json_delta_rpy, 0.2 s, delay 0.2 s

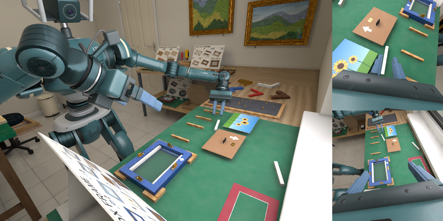R 548 -105 342, 3 74 -67, 100 2 8, 110. L 522 427 80, 17 -69 -70, -97 -24 0, 27. Base. Camera 857 -357 496, -60 68 -42, 77 63 -9

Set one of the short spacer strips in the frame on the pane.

{"left": {"position": {"x": 0.3, "y": 1.0, "z": 0.0}}}
